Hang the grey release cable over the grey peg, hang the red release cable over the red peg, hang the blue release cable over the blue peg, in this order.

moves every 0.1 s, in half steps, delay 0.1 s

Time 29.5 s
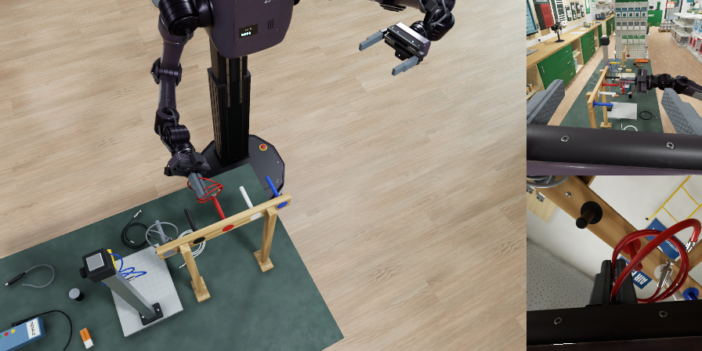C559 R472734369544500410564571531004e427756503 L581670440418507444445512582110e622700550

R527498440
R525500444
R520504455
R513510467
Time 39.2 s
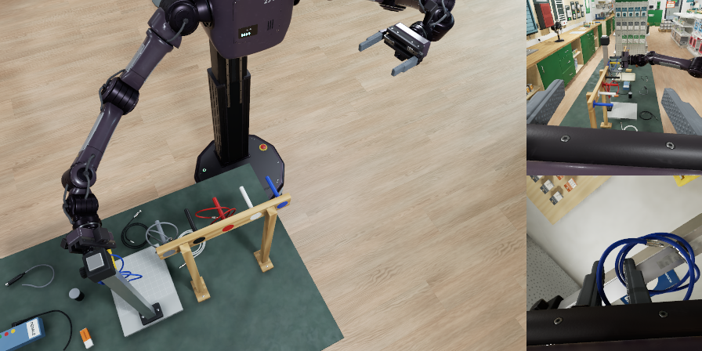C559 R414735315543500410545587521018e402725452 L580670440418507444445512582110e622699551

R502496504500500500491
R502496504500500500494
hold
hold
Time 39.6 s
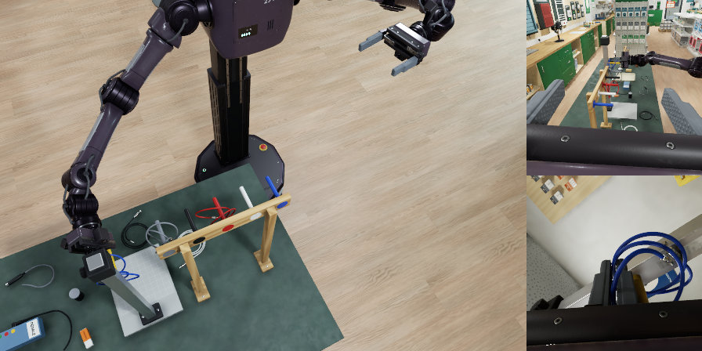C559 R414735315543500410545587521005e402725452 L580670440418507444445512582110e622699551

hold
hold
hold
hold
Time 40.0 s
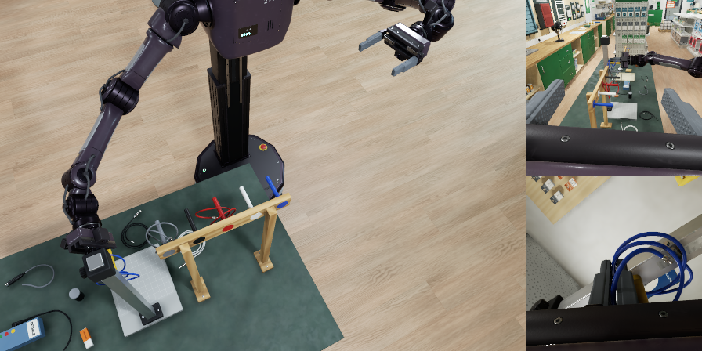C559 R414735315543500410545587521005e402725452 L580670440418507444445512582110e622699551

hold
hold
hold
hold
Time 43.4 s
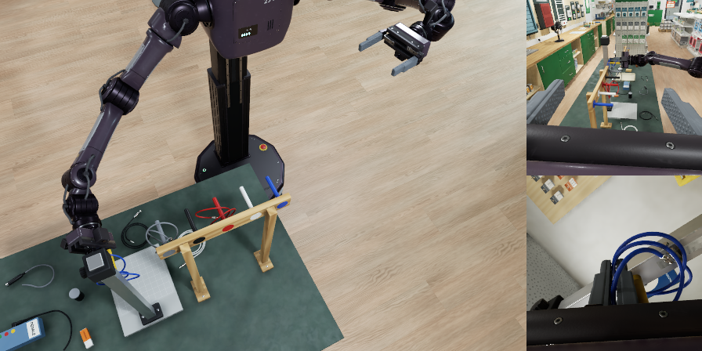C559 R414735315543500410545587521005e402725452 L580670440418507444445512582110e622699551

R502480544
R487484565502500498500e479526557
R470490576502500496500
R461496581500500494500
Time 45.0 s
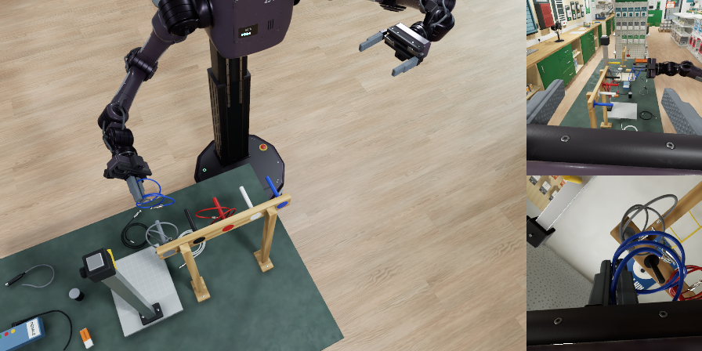C559 R434733371543500410556579527005e409747508 L581670440418507444445512582110e622700550

R598500550500498496500
R598500548502500496500
R598500548502500496500
R598500548500498496500
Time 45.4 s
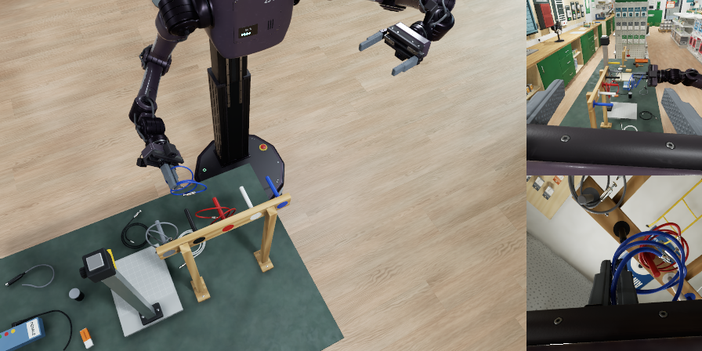C559 R454734380543500410558577528005e417750515 L581670440418507444445512582110e622700550

R596500548500498494500
R596502548
R596502548502500496500
R596500548502500496500
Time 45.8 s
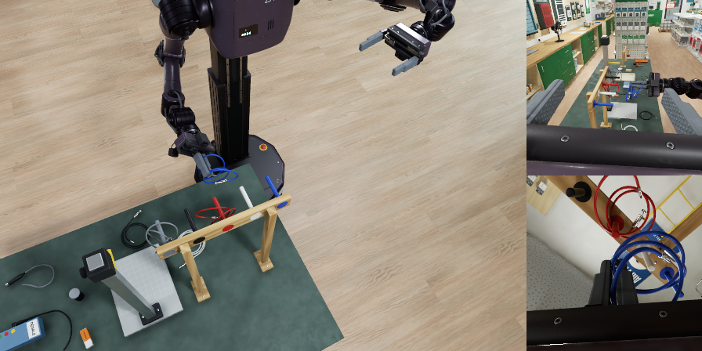C559 R478734392543500410560574529005e432751527 L581670440418507444445512582110e622700550

R597498546502498496500
R597500536502498494500e545496518
R593502520e527506492
R569502492500500496500e513520463
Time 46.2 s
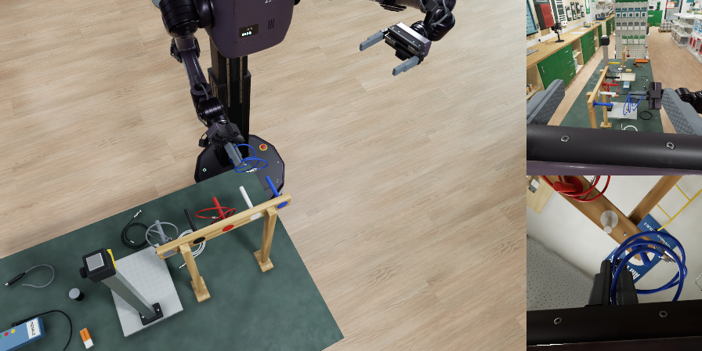C559 R497734399544500410562572530005e440750532 L581670441418507444445512582110e622699550

R540500471e514526451
R516498477e513516467
R502498494e507506487
Re502502496
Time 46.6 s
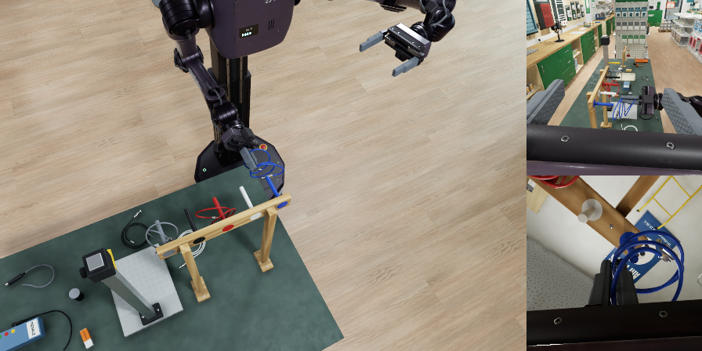C559 R506734395544500410563571530005e444753525 L581670440418507444445512582110e622700550

hold
hold
hold
R494500496
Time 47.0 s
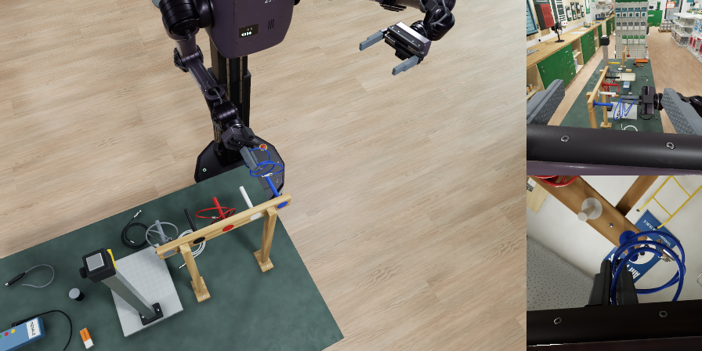C559 R506734395544500410563571530005e444753525 L581670441418507444445512582110e622700550

R492502495
R492502497
hold
hold
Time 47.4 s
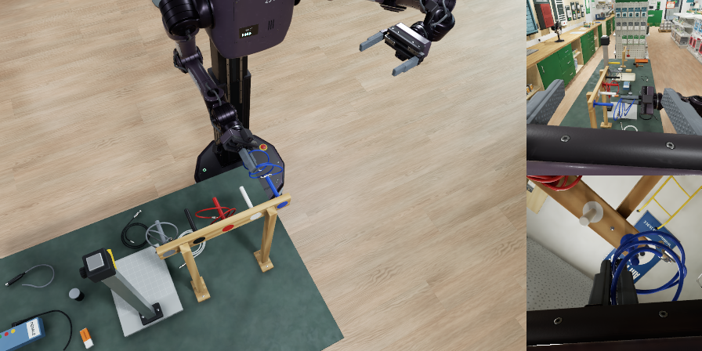C559 R505735394544500410563571530005e443754524 L581670440418507444445512582110e622700550

hold
hold
R508498481502500498500
R517496459
R524496446
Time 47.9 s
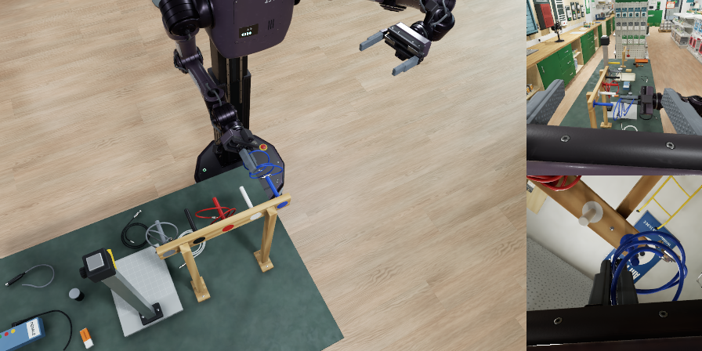C559 R507734391544500410564571531005e446756519 L581670441418507444445512582110e622700550

R527498440
R525500438
R523500442
R518502453
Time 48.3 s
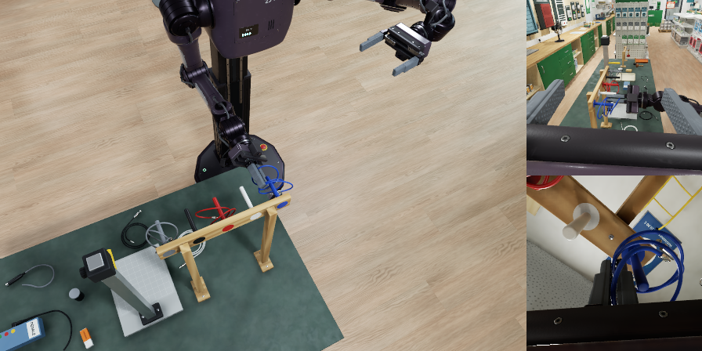C559 R512735379544500410564571531005e451758508 L581670440418507444445512582110e622700550

R511508467
R503516482
R499518492
R496512498
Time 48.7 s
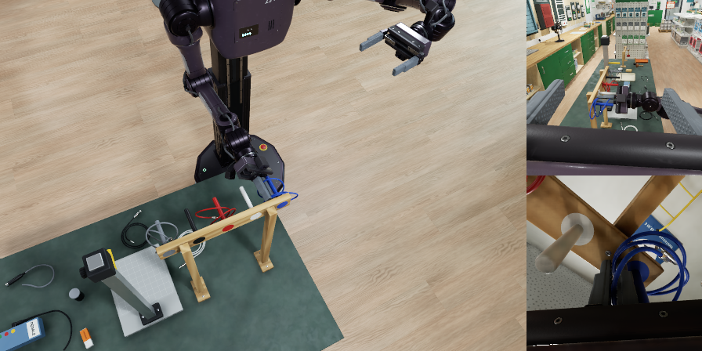C559 R516737371544500410564571531005e454759500 L581670440418507444445512582110e622700550

hold
hold
hold
hold
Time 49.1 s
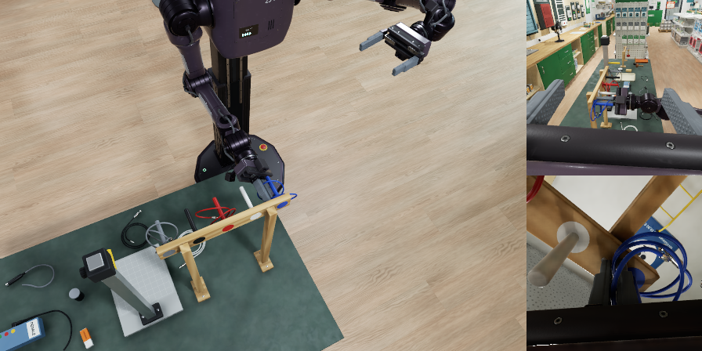C559 R516738371544500410564571531005e454759500 L581670440418507444445512582110e622700550

R498498502
hold
hold
hold
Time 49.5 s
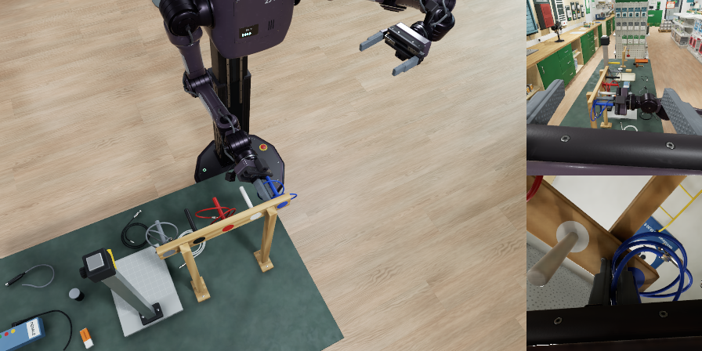C559 R516738371544500410564571531005e454759500 L581670440418507444445512582110e622700550

R496498502500500500540
R494496502500500500540
R492494499500500500540
R492494499500500500540
R494494500500500500540
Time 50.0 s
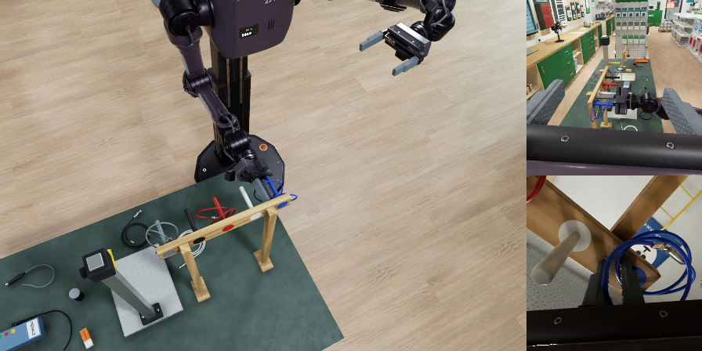C559 R515738371544500410564571531027e453759500 L581670440418507444445512582110e622700550

R494496500500500500535
hold
hold
hold
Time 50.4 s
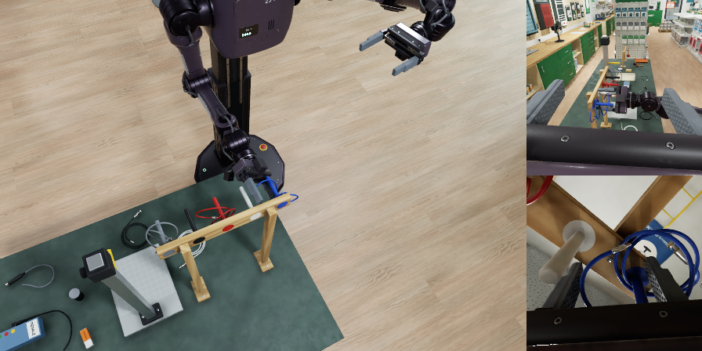C559 R515737370544500410563571531070e453759500 L581670440418507444445512582110e622700550

R486498523
R476498546e488496545
R467498566
R462498575
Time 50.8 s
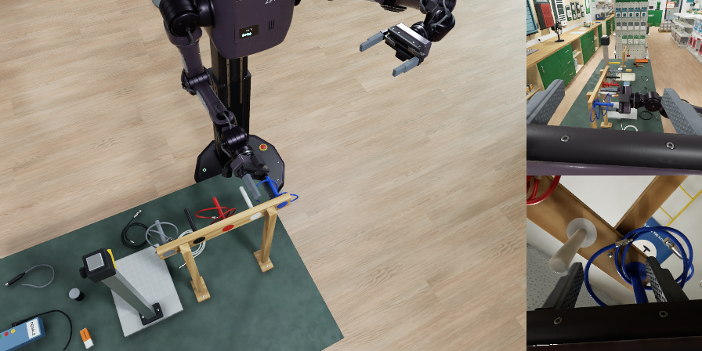C559 R513737375544501410563571531070e452759505 L581670440418507444445512582110e622700550

R460500577
R462500575
R462500575
R462500573
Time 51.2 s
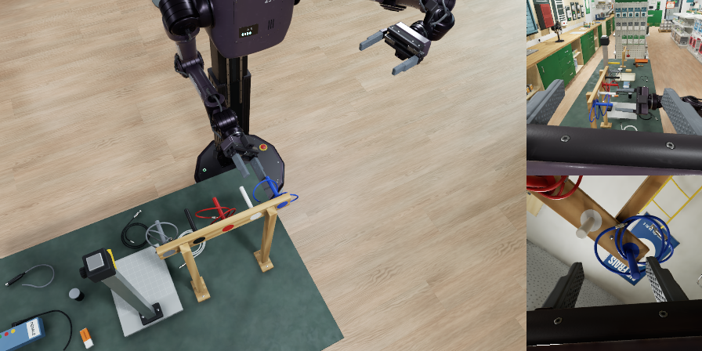C559 R504737394544501410563571531070e441752526 L581670441418507444445512582110e622699550

R469498562
R476498546
R486500525e496484526
R494500505500500498500e507496509
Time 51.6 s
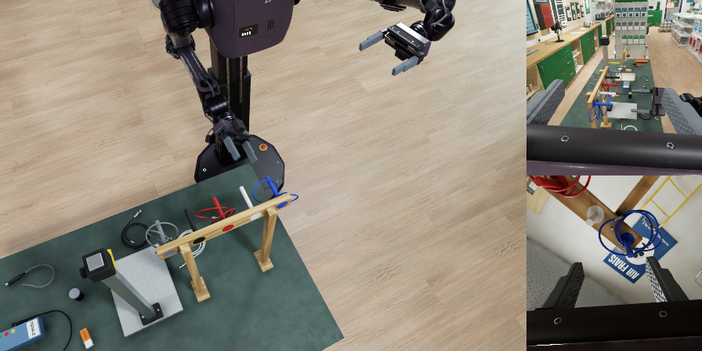C559 R498737406544501410563571531070e435746537 L581670441418507444445512582110e622700550

Re504502498
R498500500
hold
hold
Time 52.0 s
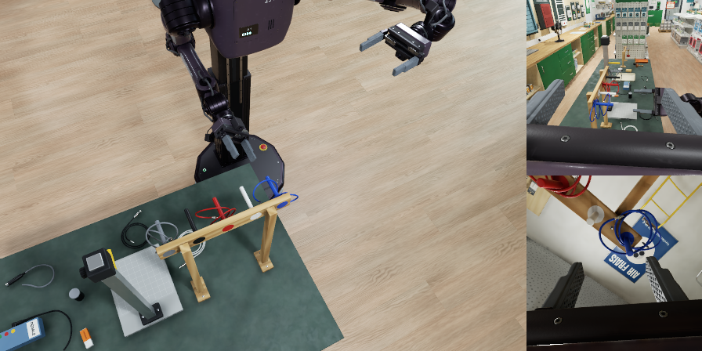C559 R498737406544500410564570531070e436746537 L581670440418507444445512582110e622699550

hold
hold
hold
hold
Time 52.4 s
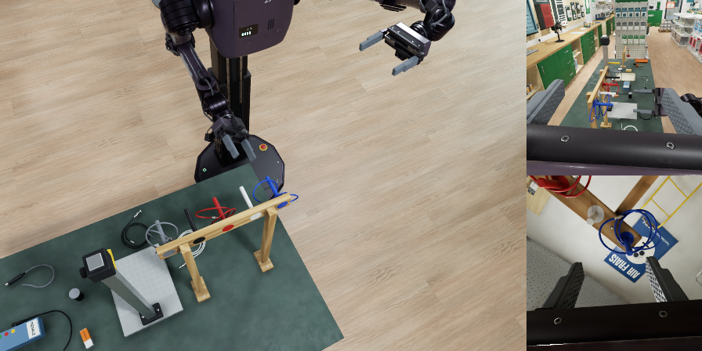C559 R498737406544500410564570531070e436746537 L581670441418507444445512582110e622699550

hold
hold
hold
hold
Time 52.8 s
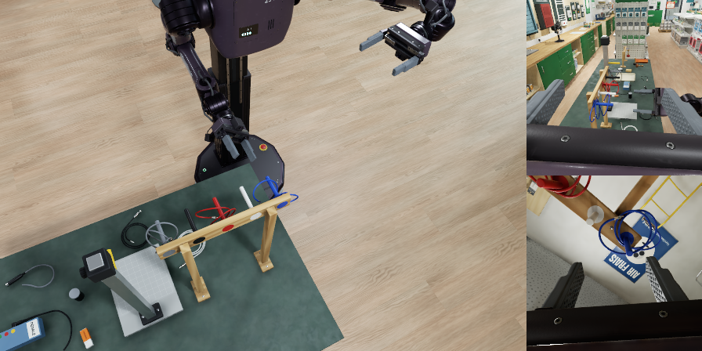C559 R498737406544500410564570531070e436746537 L581670441418507444445512582110e622699550

hold
hold
hold
hold
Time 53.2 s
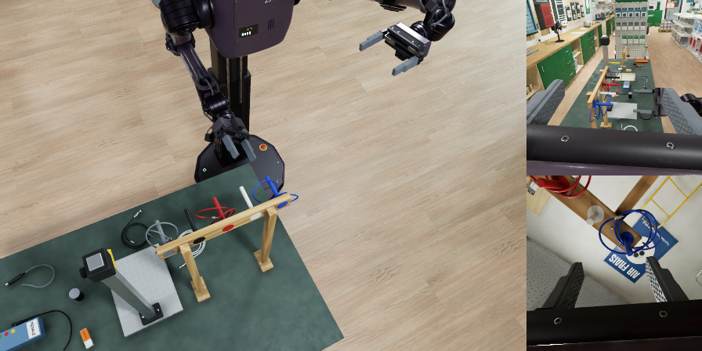C559 R498737406544500410564570531070e436746537 L581670441418507444445512582110e622699550

done
